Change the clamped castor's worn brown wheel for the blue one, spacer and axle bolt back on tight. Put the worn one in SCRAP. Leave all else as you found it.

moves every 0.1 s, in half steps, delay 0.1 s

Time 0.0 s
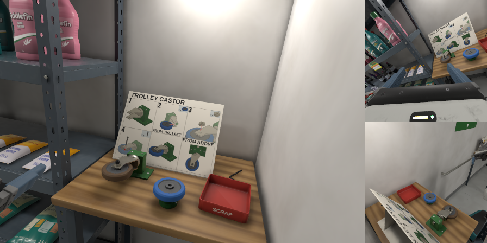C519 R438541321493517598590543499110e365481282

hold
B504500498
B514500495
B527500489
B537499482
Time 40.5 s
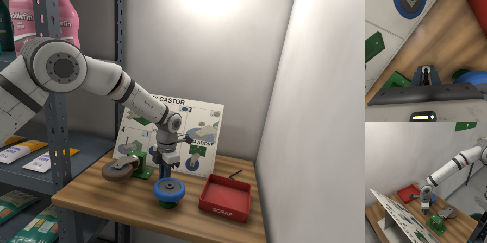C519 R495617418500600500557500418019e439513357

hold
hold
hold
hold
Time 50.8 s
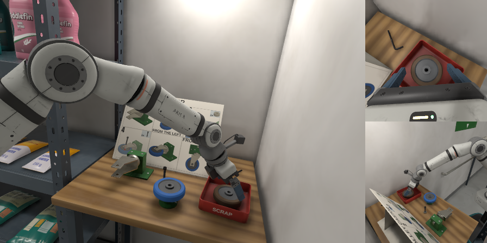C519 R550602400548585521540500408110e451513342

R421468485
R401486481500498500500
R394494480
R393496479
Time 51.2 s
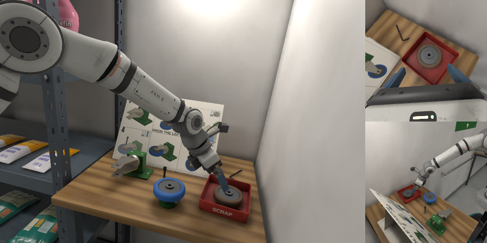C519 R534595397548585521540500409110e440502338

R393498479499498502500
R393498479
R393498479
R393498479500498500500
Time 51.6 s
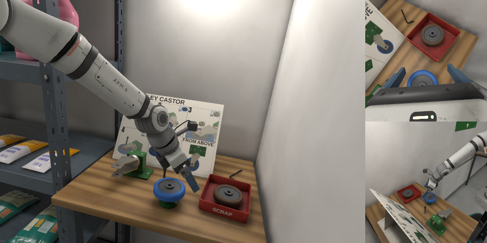C519 R511595393548585521541499409110e425492332

R399498480
R436498487
hold
hold
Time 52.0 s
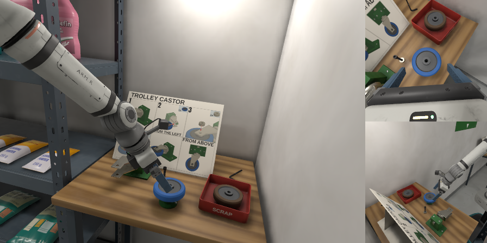C519 R494594389548585522542499409110e413486325

hold
R513520505
R526542508
R531552510
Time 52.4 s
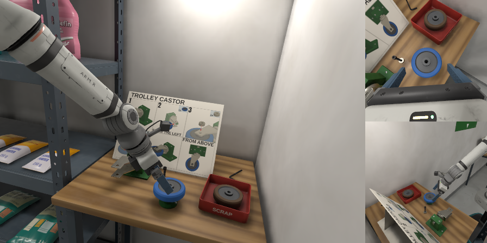C519 R496597390548585522542499409110e414487326

R525544512
R520534509
R515526506
R508512502
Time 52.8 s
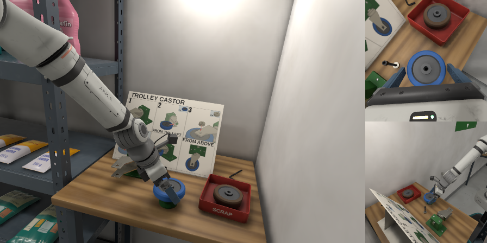C519 R501606392548585522542499409110e422491333

R502502501502500501500
hold
hold
R500500500500500500460
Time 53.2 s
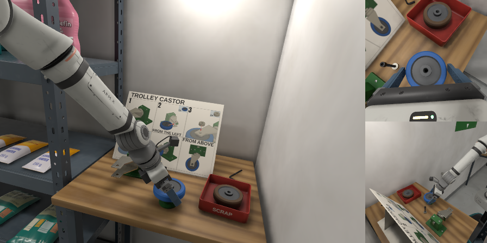C519 R502607392547585522542500409110e423492333

R500500500500500500460
R500500500500500500460
R498500499500500500460
R498498499500500500460
R500498500500500500490
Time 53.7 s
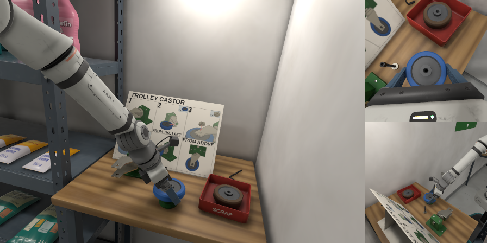C519 R502607392547585522542500409098e424492334

R500498500500500500490
R500500500500500500490
hold
hold
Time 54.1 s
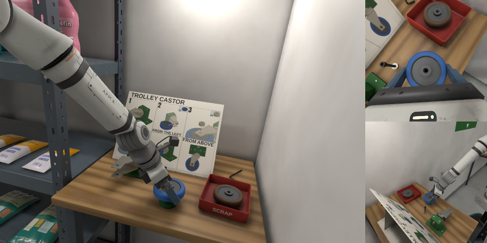C519 R502607392547585522542500409098e423492334

hold
hold
R488480498500498500500
R471466495500496500500
R438470488500492500500
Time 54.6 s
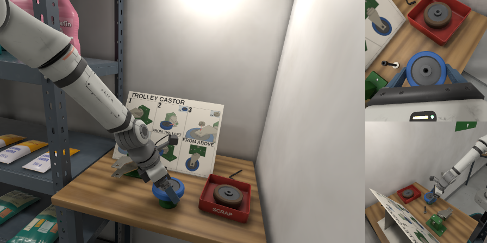C519 R500605392547585522543500410098e422492333

R412490485500490500500
R399500484500488500500
R397502483500488500500
R396502481500488500500
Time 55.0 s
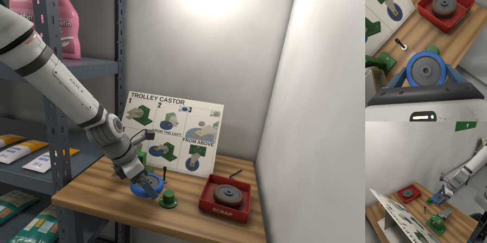C519 R482602389546585526549500413098e412486326

R395504482499488502500
R397504483499488502500
R406504488499488502500
R432504507500492500500
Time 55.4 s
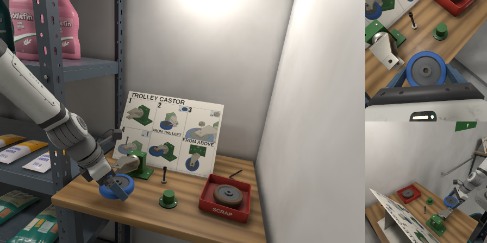C519 R461603386543585529557499418098e401483318

R460502526500496500500
R485502523
hold
hold
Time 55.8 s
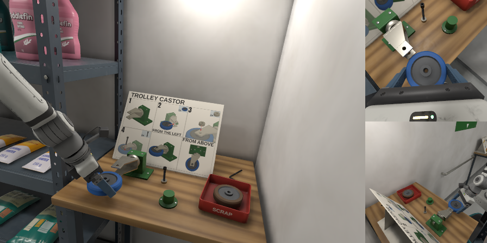C519 R453603389543585530559499419098e398482317

R500500500
hold
hold
R505496516
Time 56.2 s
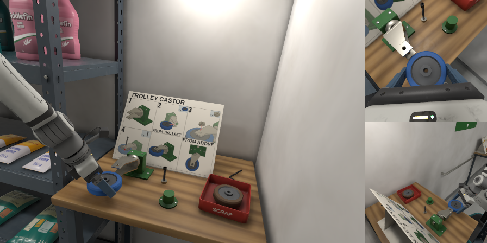C519 R453603389543585530559500419098e398482318

R509496533
R510498540
R509498537
R507496532
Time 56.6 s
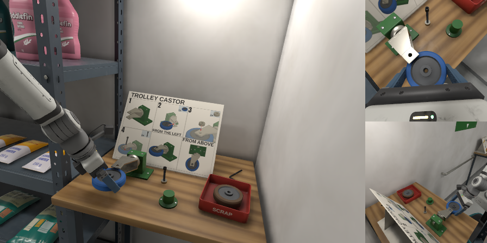C519 R455603396542585530559499419098e400483322

R505498524
R504498518
R504496514
R502498508
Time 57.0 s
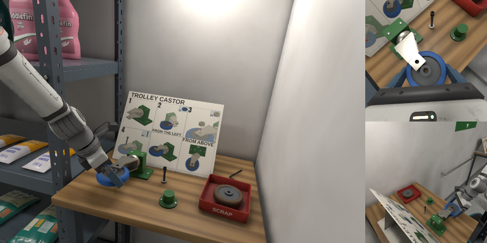C519 R456603401543585530559500419098e401484325

hold
hold
R502498508
R504498518
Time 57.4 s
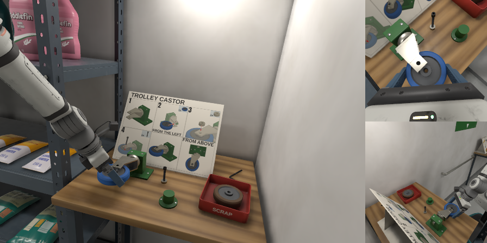C519 R456603401542585530559500419098e402484326

R505500524
R504498521
R502498517
R500498512
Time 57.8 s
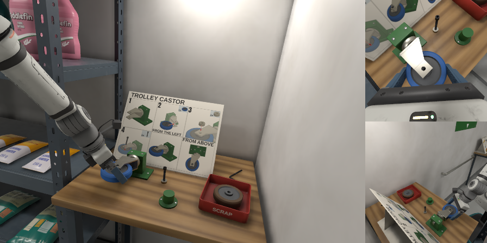C519 R457603406543585530559499419098e403485329

R502498505
hold
R500498500
hold
R500500500500500500512
R500500500
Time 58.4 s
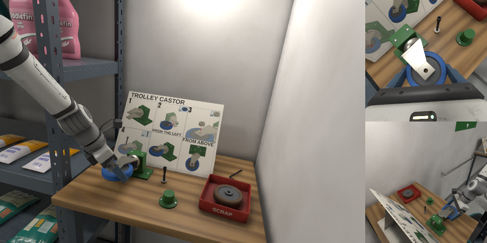C519 R458603407542585530559500419098e403486330

hold
hold
hold
hold
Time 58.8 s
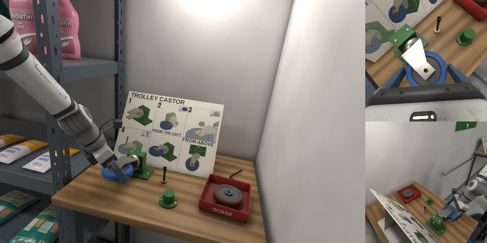C519 R458603407542585530559500419110e403486330

R487476490
R476452482
R470436476
R480440479499500502460
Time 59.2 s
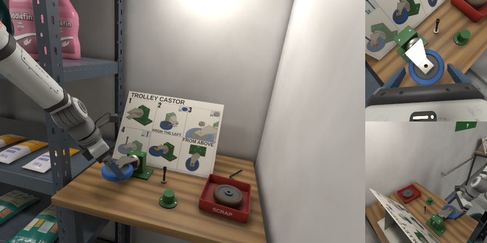C519 R454596405543585531559500419110e400484325

R515462497492500509460
R553486516487502518460
R577504530484502525460
R583508533482500524460
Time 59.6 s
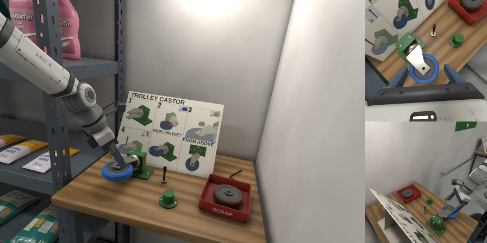C519 R460590405535590525558500419089e399483321

R584506531482500524460
R585506532482502524464
R585506532482502524500
R584506531485502523500
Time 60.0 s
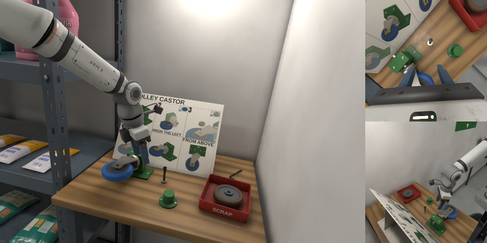C519 R477591412517598512558500418053e414490336

R584506531485500523500
R580506529484500521500
R551504520490502513500
R517500507497502505500
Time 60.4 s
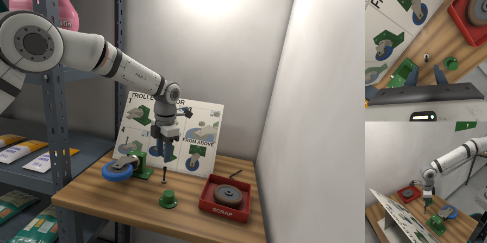C519 R494593418501600500557500418040e432504350

R499494497500500500500
hold
R502508501
R500530500
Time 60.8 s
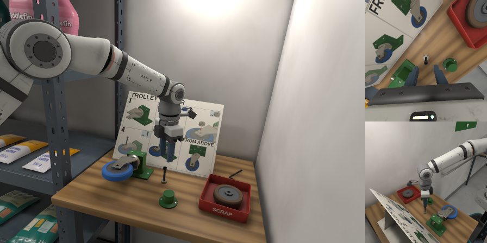C519 R495593418500600500557500418040e434506352

R500558500
R500572500
R500572500
R500566500
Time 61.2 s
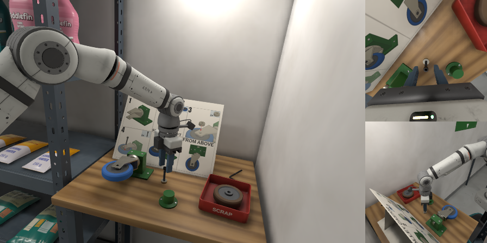C519 R495605418500600500557500418040e436509354

R500560500
R500544500
R499526497
R499512497
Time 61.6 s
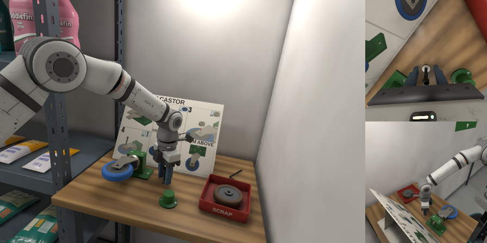C519 R495616418500600500557500418040e439513357

R500504500
hold
hold
R500498500500500500460
hold
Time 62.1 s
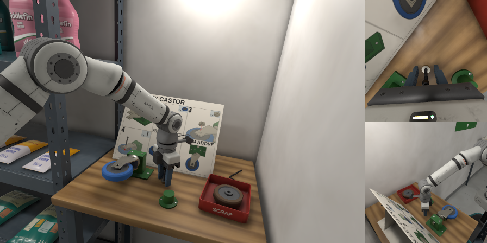C519 R495617418500600500557500418040e439514357

hold
hold
hold
hold
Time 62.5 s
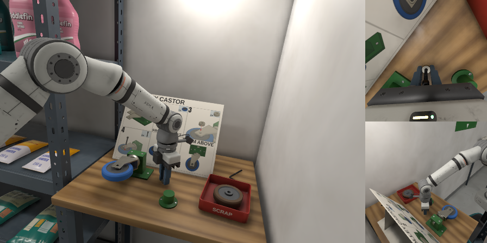C519 R495617418500600500557500418020e439514357

hold
hold
R498476499
R498452499
R500436500
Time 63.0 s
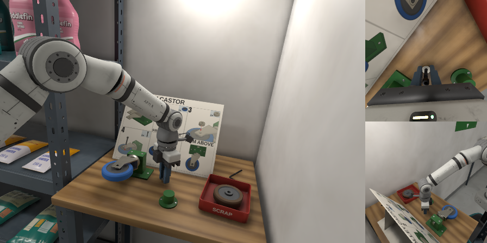C519 R495614418500600500557500418019e439513357

R500436500
R500426500
R500412500
R498402499
